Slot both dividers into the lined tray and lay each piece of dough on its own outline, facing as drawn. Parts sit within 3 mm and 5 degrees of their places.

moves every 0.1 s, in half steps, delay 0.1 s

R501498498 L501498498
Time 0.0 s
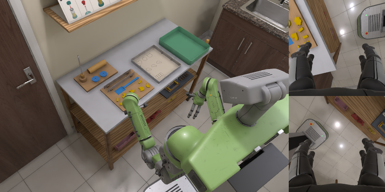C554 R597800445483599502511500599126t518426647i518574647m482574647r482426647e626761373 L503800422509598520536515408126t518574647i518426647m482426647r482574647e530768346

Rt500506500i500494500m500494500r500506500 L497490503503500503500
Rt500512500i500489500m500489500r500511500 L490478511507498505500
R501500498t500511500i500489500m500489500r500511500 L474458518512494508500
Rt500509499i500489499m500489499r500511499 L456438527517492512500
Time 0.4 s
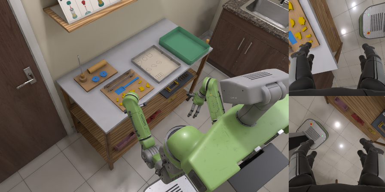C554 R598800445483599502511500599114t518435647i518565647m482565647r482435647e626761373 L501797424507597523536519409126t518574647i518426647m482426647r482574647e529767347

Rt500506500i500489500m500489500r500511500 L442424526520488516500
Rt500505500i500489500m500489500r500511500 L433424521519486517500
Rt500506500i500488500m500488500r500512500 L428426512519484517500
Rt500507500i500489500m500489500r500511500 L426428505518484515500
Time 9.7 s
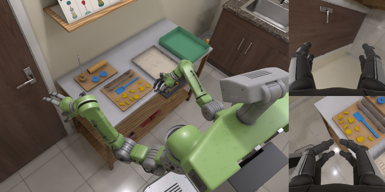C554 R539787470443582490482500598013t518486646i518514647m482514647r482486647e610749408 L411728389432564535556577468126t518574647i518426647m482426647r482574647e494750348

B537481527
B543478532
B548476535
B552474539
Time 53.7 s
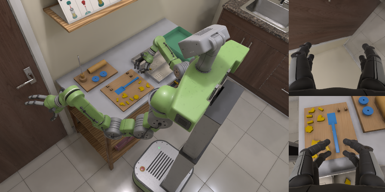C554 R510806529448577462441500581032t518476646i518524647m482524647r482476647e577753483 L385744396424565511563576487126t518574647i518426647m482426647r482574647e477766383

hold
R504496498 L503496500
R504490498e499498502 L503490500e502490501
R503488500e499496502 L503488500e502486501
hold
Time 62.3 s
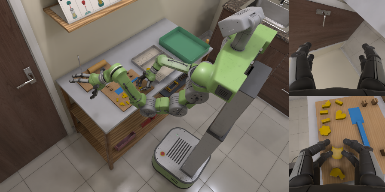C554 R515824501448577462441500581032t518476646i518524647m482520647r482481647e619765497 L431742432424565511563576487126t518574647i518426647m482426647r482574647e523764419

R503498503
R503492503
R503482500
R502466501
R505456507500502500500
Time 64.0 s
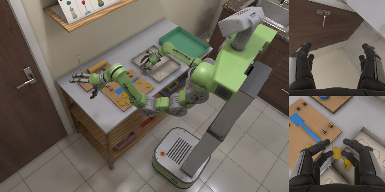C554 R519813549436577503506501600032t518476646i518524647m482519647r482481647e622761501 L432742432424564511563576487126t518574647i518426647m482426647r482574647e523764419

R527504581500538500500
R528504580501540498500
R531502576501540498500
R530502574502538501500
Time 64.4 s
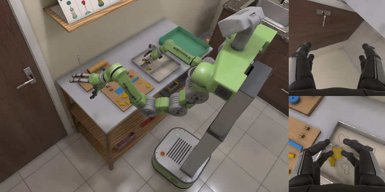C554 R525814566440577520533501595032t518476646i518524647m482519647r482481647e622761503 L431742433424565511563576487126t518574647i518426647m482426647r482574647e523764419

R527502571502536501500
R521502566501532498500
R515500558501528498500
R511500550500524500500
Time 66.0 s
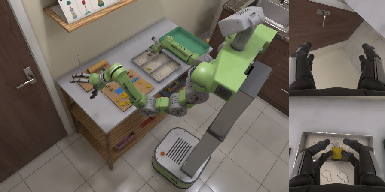C554 R531815589451577541564500577032t518476646i518524647m482519647r482482647e617761510 L431742433424565511563576487126t518574647i518426647m482426647r482574647e523764419

R504508511
R505516525
R507526536
R508532540
R506534531
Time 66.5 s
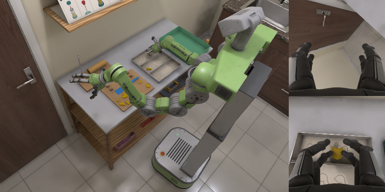C554 R532818593451577541564500577032t518476646i518524647m482519647r482482647e616761512 L431742432424565511563576487126t518574647i518426647m482426647r482574647e523764419

R506532518
R505526507
R504520501
hold
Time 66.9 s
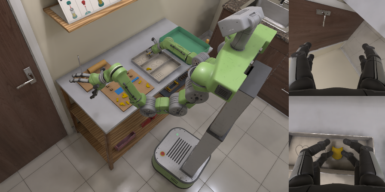C554 R532825598451577541564500577032t518476646i518524647m482519647r482482647e614763516 L431742433424565511563576487126t518574647i518426647m482426647r482574647e523764419

R501502498
hold
hold
Rm500503500r500496500
Rm500503499r500497499
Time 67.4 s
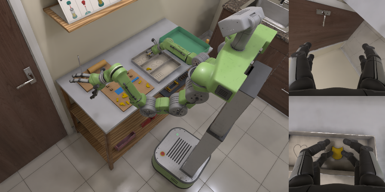C554 R532826598451577541564500577032t518476646i518524647m482519647r482482647e614763516 L431742433424565511563576487126t518574647i518426647m482426647r482574647e523764419

hold
Rm500504500r500496500
Rm500505501r500495501
Rm500507501r500496501
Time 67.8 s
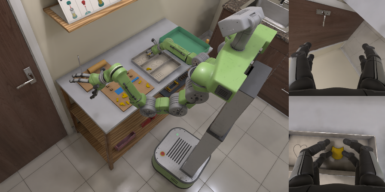C554 R532826598451577541564500577032t518476646i518524647m482522646r482479646e614763516 L431742433424565511563576487126t518574647i518426647m482426647r482574647e523764419

Rm500507502
Rm500503501
Rm500499500
Rm500498499
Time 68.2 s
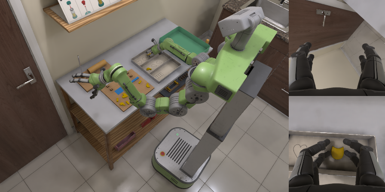C554 R532826598451577541564500577032t518476646i518524647m482528648r482475647e614763516 L431742433424565511563576487126t518574647i518426647m482426647r482574647e523764419

Rm500498499r500499500
hold
R503494500t500502500i500498500m500496500r500503500
R503478500i500496499m500496499r500505499
R503458497t500506498i500490497m500490497r500511497
R498438480500496503500t500501500i500498499m500498499r500503499
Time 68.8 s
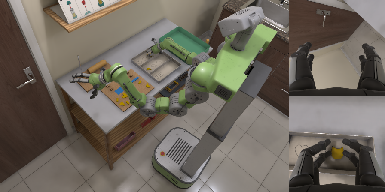C554 R532823598451577541564500577028t518477646i518522646m482523646r482478647e614763516 L431742433424565511563576487126t518574647i518426647m482426647r482574647e523764419

R493434458500490503500i500502501m500500501r500499501
R484448431500486500500r500496501
R476472406500484500500
R468492394500484500500
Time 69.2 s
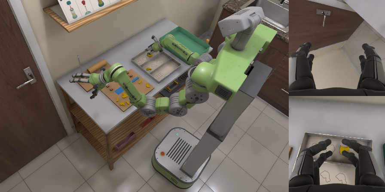C554 R530812588448576538559500581027t518478646i518521647m482522647r482479647e617760511 L432742433424564511563576487126t518574647i518426647m482426647r482574647e523764419

R462498392500484500500
R460500393499484502500
R463500396500484503500
R472498392500484503500
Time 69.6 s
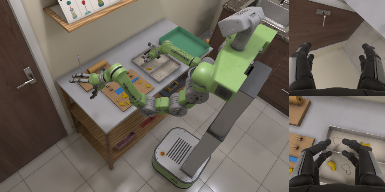C554 R522812565443576532549500587027t518478646i518522647m482522647r482478646e620761502 L431742433424565511563576487126t518574647i518426647m482426647r482574647e523764419

R481500390499484502500
R490498389499484502500
R495500388500484500500
R491500387499484502500
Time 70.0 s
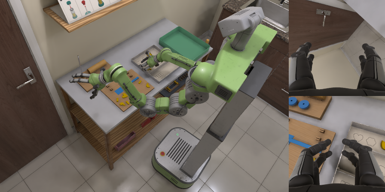C554 R517811542440575526539500592027t518478646i518522647m482522647r482478646e625761495 L431742432424565511563576487126t518574647i518426647m482426647r482574647e523764419

R484500389499484502500
R480498391499484502500
R477500391499484502500
R477502391499484502500
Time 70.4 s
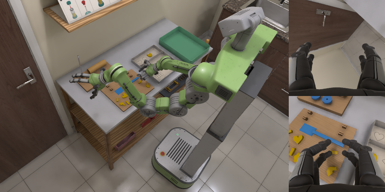C554 R513811519437575519529500596027t518478646i518522647m482522647r482478646e629761491 L431742433424565511563576487126t518574647i518426647m482426647r482574647e523764419

R477504391499482502500
R479506398500484503500
R481510410500486503500
R485514423499488502500
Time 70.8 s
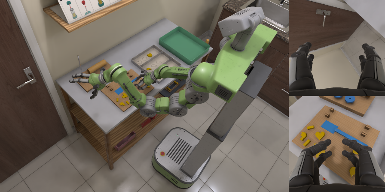C554 R508813497434574513519500598027t518478646i518522647m482522647r482478646e627762489 L431742432424565511563576487126t518574647i518426647m482426647r482574647e523764419

R486514437498490499500
R491512454500492500500
R495508468499494502500
R501504483
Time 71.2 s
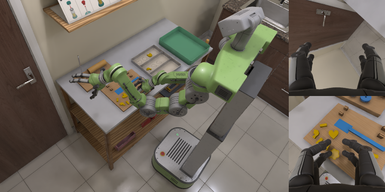C554 R505816485433574509512500599027t518478646i518522647m482522647r482478646e623763487 L431742432424565511563576487126t518574647i518426647m482426647r482574647e523764419

hold
hold
hold
hold
hold
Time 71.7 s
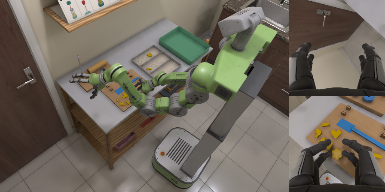C554 R505816483433574507512501599027t518478646i518522647m482522647r482478646e623763487 L431742433424565511563576487126t518574647i518426647m482426647r482574647e523764419

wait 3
R503512500
R504524498501498498500
R504530498
R503526500
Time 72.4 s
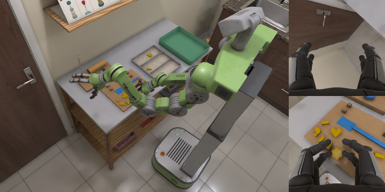C554 R505819483434574507511500599027t518478646i518522647m482522647r482478646e623764487 L431742432424565511563576487126t518574647i518426647m482426647r482574647e523764419

R503520500
R503512500
hold
hold
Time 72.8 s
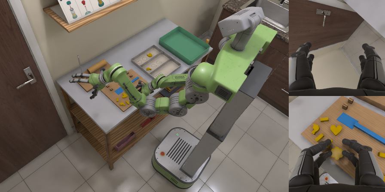C554 R505824483434574507511500599027t518478646i518522647m482522647r482478646e623765487 L431742432424565511563576487126t518574647i518426647m482426647r482574647e523764419

hold
Rm500498500r500502500
hold
Rm500498500
Rm500497500r500502500
hold
Rm500497500r500502500
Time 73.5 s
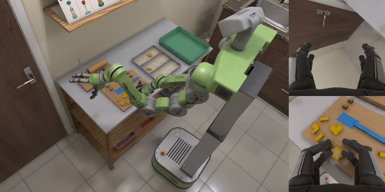C554 R505824483434574507511500599027t518478646i518522647m482519647r482480646e623765487 L431742432424565511563576487126t518574647i518426647m482426647r482574647e523764419

Rm500497500
Rm500497499r500502500
Rm500496499
hold
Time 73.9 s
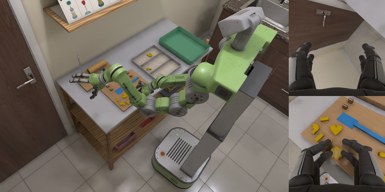C554 R505823483434574507511500599027t518478646i518522647m482518647r482480647e623765487 L431742432424565511563576487126t518574647i518426647m482426647r482574647e523764419

Rm500496499r500502500
hold
Rm500496499
R503492500
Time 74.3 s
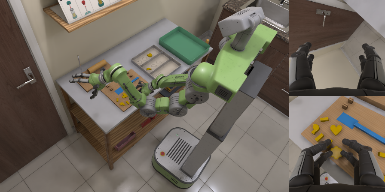C554 R505824483434574507511500599027t518478646i518522647m482517647r482480647e623765487 L431742432424565511563576487126t518574647i518426647m482426647r482574647e523764419

R503482500
R502466501
R504456508
R508450535
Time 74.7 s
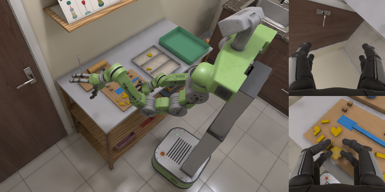C554 R505819483434574507511500599027t518478646i518522647m482517647r482479648e623764487 L431742432424565511563576487126t518574647i518426647m482426647r482574647e523764419

R512456564500502497500
R514470591500504497500
R517490603500506497500
R518500608
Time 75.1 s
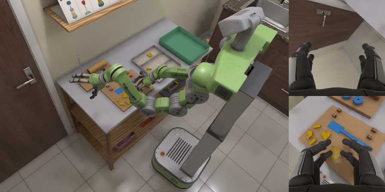C554 R507812497435575508512500599027t518478646i518522647m482517647r482479648e625761489 L431742432424565511563576487126t518574647i518426647m482426647r482574647e523764419

R517502609501504498500
R517502609501504498500
R518502608501506498500
R520502609500506497500
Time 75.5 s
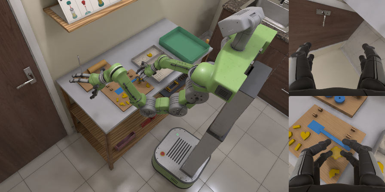C554 R510812520436576510515500599027t518478646i518522647m482517647r482480648e625761492 L431742433424565511563576487126t518574647i518426647m482426647r482574647e523764419

R520502609500506497500
R517502609
R518504608501504498500
R518502608501506498500
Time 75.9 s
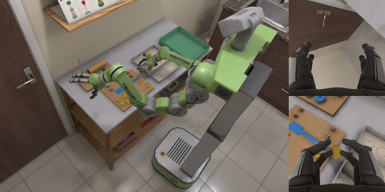C554 R514813543437577511518500598027t518478646i518522647m482516647r482480648e622761498 L431742432424565511563576487126t518574647i518426647m482426647r482574647e523764419

R518502605500506497500
R517502599500504497500
R515500589501504498500
R514500575501504498500
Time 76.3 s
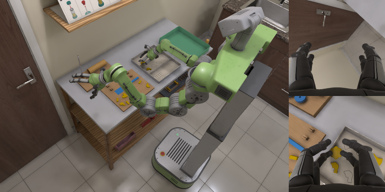C554 R517814564439578512521501598027t518478646i518522647m482516647r482480648e616760506 L431742433424565511563576487126t518574647i518426647m482426647r482574647e523764419

R512498561501504498500
R511500547
R509500533
R506498518
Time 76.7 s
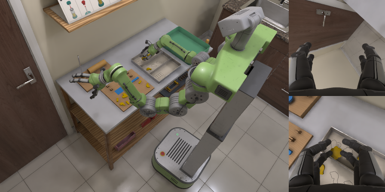C554 R519815576440579514523500597027t518478646i518522647m482516647r482480648e613759513 L431742433424565511563576487126t518574647i518426647m482426647r482574647e523764419

R502498504500502500500
hold
R501498498
hold
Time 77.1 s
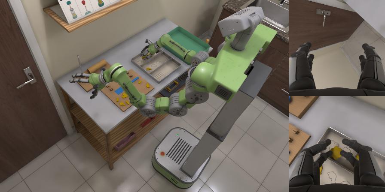C554 R519814578440579514523500597027t518478646i518522647m482516647r482480648e612759515 L431742433424565511563576487126t518574647i518426647m482426647r482574647e523764419

hold
R506508512
R509516528500498500500
R511526537
R511530540500498500500
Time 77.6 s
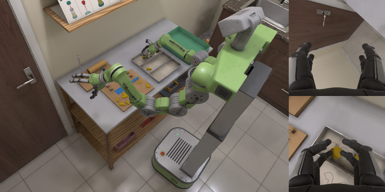C554 R520817581440579514523500597027t518478646i518522647m482516647r482480648e611759517 L431742432424565511563576487126t518574647i518426647m482426647r482574647e523764419

R510534532
R506532521502498501500
R504528508
R504520501
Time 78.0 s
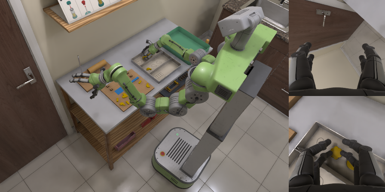C554 R521824587440579513521500598027t518478646i518522647m482516647r482480648e610760522 L431742433424565511563576487126t518574647i518426647m482426647r482574647e523764419

R503510500
hold
Rm500500499
Rm500499499r500502500
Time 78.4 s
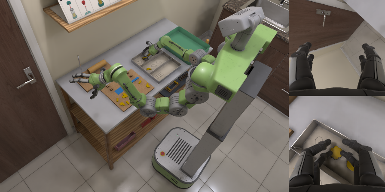C554 R521826587440579513521500598027t518478646i518522647m482517647r482480647e609761522 L432742432424564511563576487126t518574647i518426647m482426647r482574647e523764419

Rm500502499r500498500
Rm500502500r500497500
Rm500503500
Rm500504501r500497500
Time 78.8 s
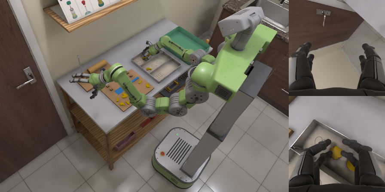C554 R521826587440579513521500598027t518478646i518522647m482518646r482479647e609761522 L431742433424565511563576487126t518574647i518426647m482426647r482574647e523764419

Rr500497501
hold
Rr500499501
hold
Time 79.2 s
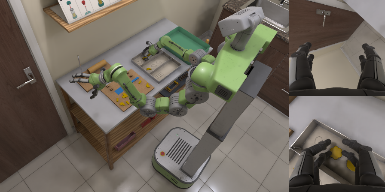C554 R521826587440579513521500598027t518478646i518522647m482522647r482477648e609761522 L431742433424565511563576487126t518574647i518426647m482426647r482574647e523764419

Rr500501500
Rr500502500
hold
Rr500502500
Rr500502500
R503496500t500498500i500502500m500503500r500497499
R503480500t500497500i500503500r500496499e501506498 Le499498502
R500462497
R497442485500494500500r500498500
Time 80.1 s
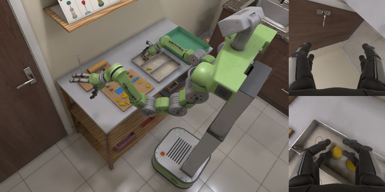C554 R521825587440579513521500598030t518477646i518523647m482523647r482477647e610761522 L431742433424565511563576487126t518574647i518426647m482426647r482574647e524764419

R490432468500488500500
R481448441500484500500
R471472415500482500500
R467490401498480499500
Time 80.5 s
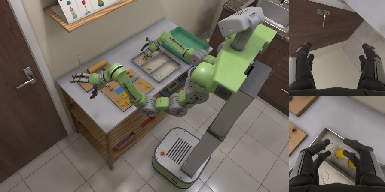C554 R519813581439579510515499599033t518475646i518525647m482524647r482475647e610759519 L432742433424564511563576487126t518574647i518426647m482426647r482574647e524764419

R464494401498480499500
R464498401500480500500
R465500400499480502500
R467500401499480502500
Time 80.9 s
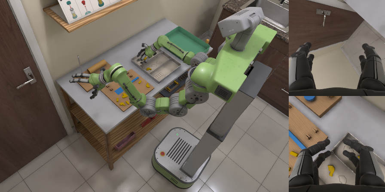C554 R511812560439579501501499600033t518475646i518525647m482524647r482475647e610760511 L431742433424565511563576487126t518574647i518426647m482426647r482574647e524764419

R467500401499480502500
R467498401499480502500
R467498401498480499500
R466498403498480499500
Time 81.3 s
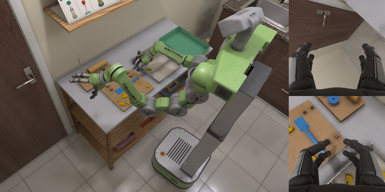C554 R503812539439579493487499599033t518475646i518525647m482524647r482475647e609760506 L431742433424565511563576487126t518574647i518426647m482426647r482574647e524764419

R466500403499480502500
R467498401499480502500
R467498401499480502500
R466500403499480502500
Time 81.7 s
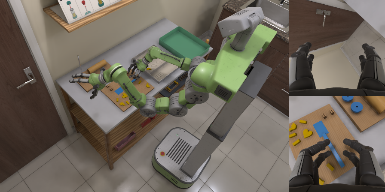C554 R496812518441579484473500596033t518475646i518525647m482524647r482475647e605760501 L431742433424565511563576487126t518574647i518426647m482426647r482574647e524764419

R469506405500480500500
R471508412498482499500
R473512422498484499500
R478512436499486502500
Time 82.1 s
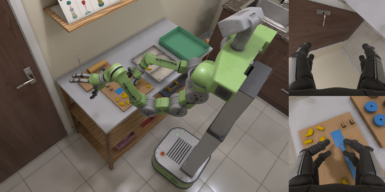C554 R488814498444579476460500592033t518475646i518525647m482524647r482475647e599759497 L431742432424565511563576487126t518574647i518426647m482426647r482574647e524764419

R484512446499488502500
R490510461499492502500
R494508472499494502500
R497504485
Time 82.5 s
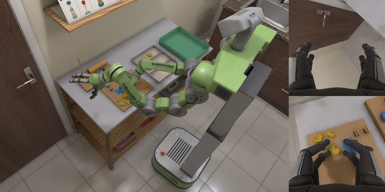C554 R484816486446579471453500588033t518475646i518525647m482524647r482475647e594759495 L431742432424565511563576487126t518574647i518426647m482426647r482574647e524764419

hold
hold
hold
R504508501
R506520499
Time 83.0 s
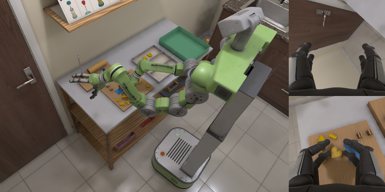C554 R483817484446579470451500587033t518475646i518525647m482524647r482475647e593759494 L431742433424565511563576487126t518574647i518426647m482426647r482574647e524764419

R506526499502498501500
R504522498
R503518500
R503510500
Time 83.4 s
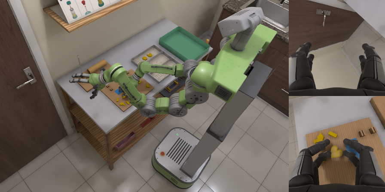C554 R484822484447579470451500587033t518475646i518525647m482524647r482475647e593760494 L431742432424565511563576487126t518574647i518426647m482426647r482574647e524764419

R504506501
hold
hold
hold
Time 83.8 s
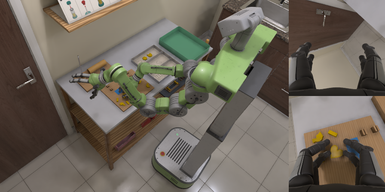C554 R484824484446579470451500587033t518475646i518525647m482524647r482475647e593761494 L431742432424565511563576487126t518574647i518426647m482426647r482574647e524764419

Rm500496500r500503500
hold
Rr500503500
Rm500496500r500503500
Rr500503500
R503498500r500504500
Rm500496499
Rm500495498r500504499
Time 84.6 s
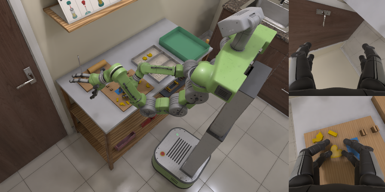C554 R484824484446579470451500587033t518475646i518525647m482520648r482479647e593761494 L431742432424565511563576487126t518574647i518426647m482426647r482574647e524764419

Rr500505499
Rm500494498
hold
Rr500506498
R503498500
R503490500
